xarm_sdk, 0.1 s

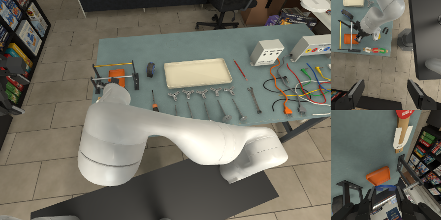R 585 60 99, 77 7 -64, 27 86 42, 42. L 378 259 385, 10 -13 -99, -99 12 -11, 85. Camera 8 -21 750, 48 -16 -86, -32 -95 0
right.set_servo_cartesian([584.5, 60.3, 98.7, 146.4, 40.2, 139.4])
right.set_gripper_position(418)
left.set_servo_cartesian([378.0, 259.4, 385.1, -173.5, -6.6, -97.8])
left.set_gripper_position(850)

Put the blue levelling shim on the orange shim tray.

right.set_servo_cartesian([595.2, 58.7, 87.5, 155.1, 46.6, 146.9])
right.set_gripper_position(320)
left.set_servo_cartesian([378.0, 259.5, 385.1, -173.5, -6.6, -97.8])
